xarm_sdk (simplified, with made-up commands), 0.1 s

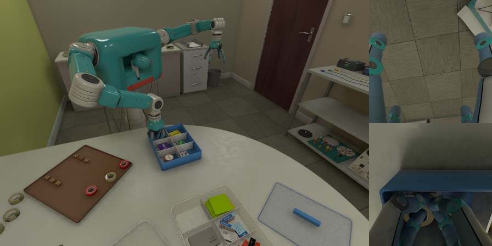R 384 -188 21, 0 0 -100, 97 23 0, 7, tips 0 -10 123, 2 0 121, 0 11 123, -16 0 123. L 363 455 275, 0 0 -100, 0 -100 0, 126, tips 0 73 123, 73 0 123, 0 -73 123, -73 0 123. Base. Camera 937 -741 645, -47 68 -56, 82 57 0
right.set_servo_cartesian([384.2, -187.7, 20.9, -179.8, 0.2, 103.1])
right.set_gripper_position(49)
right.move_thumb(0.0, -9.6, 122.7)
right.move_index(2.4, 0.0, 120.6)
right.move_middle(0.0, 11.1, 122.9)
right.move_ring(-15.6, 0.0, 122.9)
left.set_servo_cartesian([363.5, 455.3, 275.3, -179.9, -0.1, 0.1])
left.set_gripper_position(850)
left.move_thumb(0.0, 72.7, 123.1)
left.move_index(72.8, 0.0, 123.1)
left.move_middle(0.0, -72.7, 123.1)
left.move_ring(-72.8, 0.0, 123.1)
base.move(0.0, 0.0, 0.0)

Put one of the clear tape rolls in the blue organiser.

right.set_servo_cartesian([384.8, -187.7, 16.6, -179.8, 0.2, 103.1])
right.set_gripper_position(67)
right.move_thumb(0.0, -11.6, 122.7)
right.move_index(4.4, 0.0, 120.6)
right.move_middle(0.0, 13.1, 122.9)
right.move_ring(-17.6, 0.0, 122.9)
left.set_servo_cartesian([363.3, 455.2, 275.3, -179.9, 0.0, 0.1])
